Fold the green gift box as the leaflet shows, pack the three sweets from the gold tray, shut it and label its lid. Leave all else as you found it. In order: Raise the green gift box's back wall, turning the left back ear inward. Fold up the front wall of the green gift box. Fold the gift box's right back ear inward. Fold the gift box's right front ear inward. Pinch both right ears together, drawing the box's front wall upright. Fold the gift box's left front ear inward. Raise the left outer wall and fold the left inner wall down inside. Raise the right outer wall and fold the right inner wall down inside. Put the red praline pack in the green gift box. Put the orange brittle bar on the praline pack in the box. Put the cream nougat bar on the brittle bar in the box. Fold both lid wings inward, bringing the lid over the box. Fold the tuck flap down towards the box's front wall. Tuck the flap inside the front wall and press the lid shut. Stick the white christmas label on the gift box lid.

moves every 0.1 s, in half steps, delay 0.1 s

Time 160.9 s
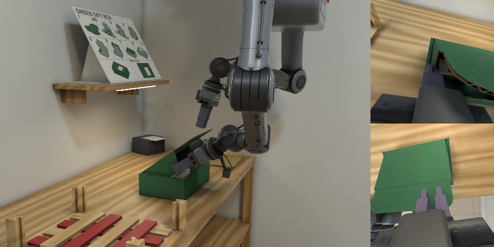C509 R512561587473596500535510593016e603519633 L493588549422553532536498593002e537518463

R496520464496500493500
R501514480
R502506492
hold
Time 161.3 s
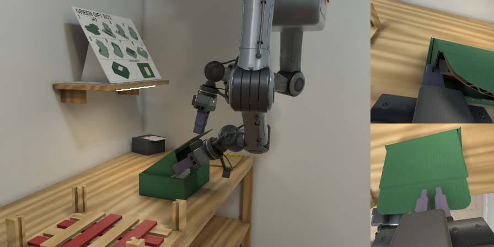C509 R511564580477597498535510593016e599521625 L493588549422553532536498593002e537517463

hold
R500500500500500500484 L500500500500500500514
hold
hold
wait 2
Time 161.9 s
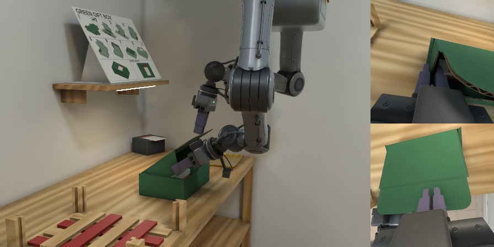C509 R511564580477597498535510593002e599521625 L493588549421553532536498593016e537517463

hold
L502498499
L506496498
L516490495501500502500
L530480488
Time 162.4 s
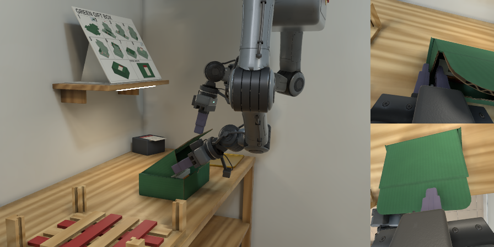C509 R511564580477597498535510593000e599521625 L493588549422553532536498593016e538517462

L530476476501500502500e531492475
L507486460
L484496446
L472500442
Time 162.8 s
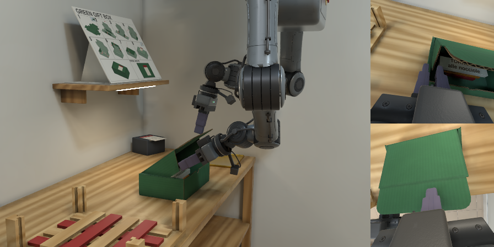C509 R512564581477597498535510593000e599521625 L498584544421552532536497593016e542515457

L468504454498500494500
L452510481490500478500
L435512506483502463500
L430512517480502458500
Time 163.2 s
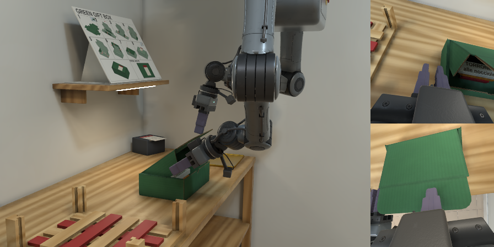C509 R511564580477597498535511593000e599521626 L490585535425559530536497593016e535510448

R502504499 L437510512481502460500
R509514496 L447508510484504465500e448480493
R516524495 L454508506487504468500e473494503
R517528494 L455506515488502470500e512520526
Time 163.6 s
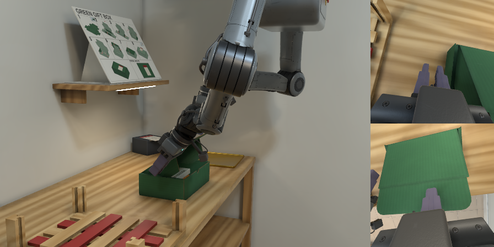C509 R512565580476597498535510593000e600521625 L476587538446581522537499593016e522506446

R516528495 L455508529492502469500e543550563
R516528495 L454512539497504469500e545562595
R516532495 L447514544497504466500
R516536495 L437512553498504461500
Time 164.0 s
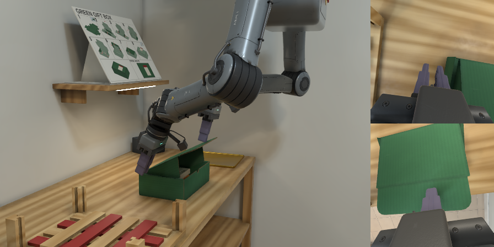C509 R515572579477597498535510593000e604521623 L465589543466592517538497592016e528514459

R514540496 L444510565501506461500
R511540495 L464510573503506465500
R516538492 L496512581507504470500
R522534490 L525514591513502475500
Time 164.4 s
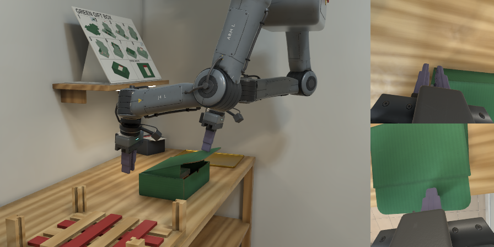C509 R518580578477597498535510593000e610521618 L453592557494598519538485591016e519519492

R530532488 L541516593516502480500
R535530487 L543516592517502482500
R532526487 L539516587515500486500
R530526488 L539516579513500491500
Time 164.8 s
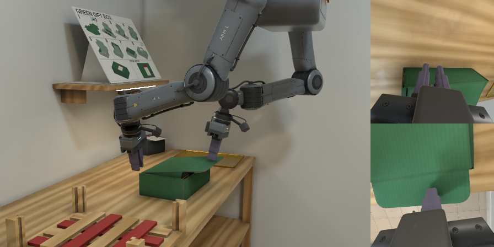C509 R524587575477597498535510593000e614520616 L460595577511595530536469588016e514516508

R522518490 L542516568511500495500
L542514561509500496500
R500500500 L535510539508500497500
L525506510
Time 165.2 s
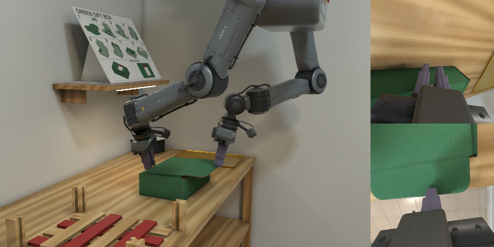C509 R529591573477597498535510593000e617520616 L469598593516591538534459585016e515515516

L517504494
L507500496
hold
hold
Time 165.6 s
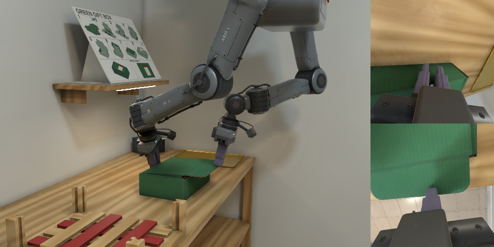C509 R529591574477597498535510593000e617519616 L473599595516591539534458584016e518516515

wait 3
R497500499
hold
hold
R502512499 L500500500500500500484
R503524498
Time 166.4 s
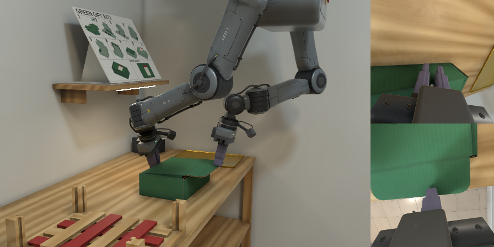C509 R528591573477597498535510593000e617520616 L473599594516591539534458584016e518516515

R502530499
R498530501
R492528503
R489528505
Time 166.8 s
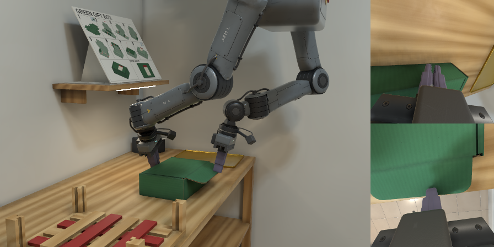C509 R528597573477597498535511593000e618520613 L473599594516591539534458584000e518516515

R484528508
R481526508
R478524510
R485520507
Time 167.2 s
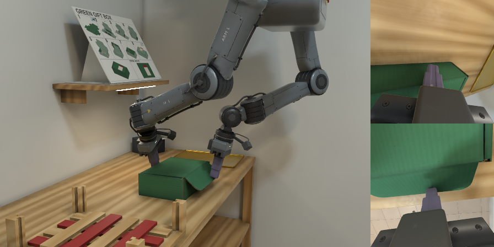C509 R525602575477597498535511593000e616520609 L473599595516591539534458584000e518516515

R514506496
R544492483
R554472480497500492500
R544452483496500486500
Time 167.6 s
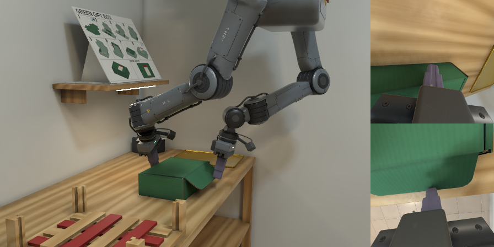C509 R530601573477597498535510593000e618520610 L473599594516591539534458584000e518516515

R526432488492500481500
R515428493491500479500
R507454496494500487500
R502484499498500494500
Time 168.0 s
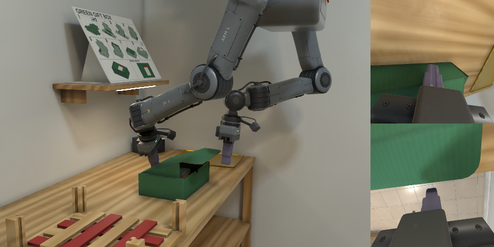C509 R535587571490599492537511592000e620519612 L473599594516591539534458584000e518516515

hold
hold
R482494505494500487500
R466488510488500474500
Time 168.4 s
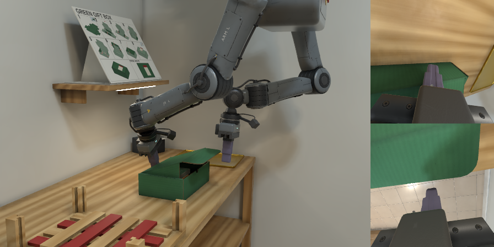C509 R535587571493599492537510592000e619519612 L473599595516591539534458584000e518516515

R466494510492500481500
R473504510
R476510515501500502500
R471512514503500508500
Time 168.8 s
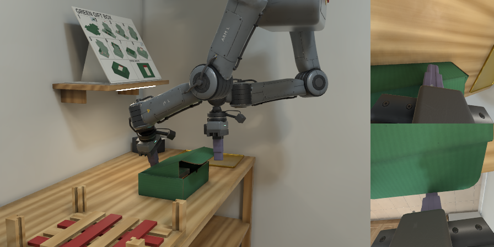C509 R529586573504599487538510592000e613521602 L473599595516591539534458584000e518516515

R470516512504502509500
R470516512505502511500
R470514512507500515500
R470514512506500517500
